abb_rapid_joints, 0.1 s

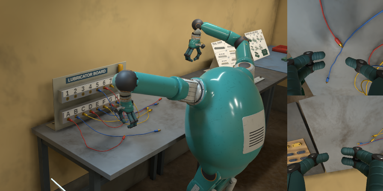R joints 105 77 -63 98 108 -106 -41, 451 -278 303, 5 0 -100, 1 100 0, 24, tips 0 -21 129, 12 20 130, -12 20 130. L joints 93 108 -96 133 99 -64 -141, 302 356 80, -1 -11 -99, 100 -2 -1, 41, tips 0 30 131, 12 -28 132, -12 -28 131. Torso joints 473. Base. Camera -936 1337 861, 70 -61 -36, -64 -76 5
T_ROB_R: MoveAbsJ [104.7,77.1,-63.2,98.3,107.8,-105.6,-40.7], vmax, fine, tool0;
T_ROB_R: g_MoveTo 24.3;
T_ROB_R: Set_thumb [0.0,-21.4,129.5];
T_ROB_R: Set_index [11.5,19.8,130.4];
T_ROB_R: Set_middle [-11.5,20.2,130.3];
T_ROB_L: MoveAbsJ [93.0,108.1,-96.3,132.7,98.9,-64.4,-141.2], vmax, fine, tool0;
T_ROB_L: g_MoveTo 41.0;
T_ROB_L: Set_thumb [0.0,30.0,131.1];
T_ROB_L: Set_index [11.5,-27.9,131.6];
T_ROB_L: Set_middle [-11.5,-28.3,131.5];
Set_torso [472.5];
Set_base [0.0,0.0,0.0];

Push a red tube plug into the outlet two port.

T_ROB_R: MoveAbsJ [104.6,77.1,-63.3,98.3,107.7,-105.6,-40.7], vmax, fine, tool0;
T_ROB_R: g_MoveTo 24.2;
T_ROB_R: Set_thumb [0.0,-21.5,129.4];
T_ROB_R: Set_index [11.5,20.0,130.4];
T_ROB_R: Set_middle [-11.5,20.3,130.2];
T_ROB_L: MoveAbsJ [91.2,112.3,-96.6,136.3,97.7,-61.8,-129.7], vmax, fine, tool0;
T_ROB_L: g_MoveTo 32.0;
T_ROB_L: Set_thumb [0.0,27.6,129.6];
T_ROB_L: Set_index [11.5,-21.5,131.0];
T_ROB_L: Set_middle [-11.5,-22.1,130.9];
Set_base [-0.2,0.2,0.0];
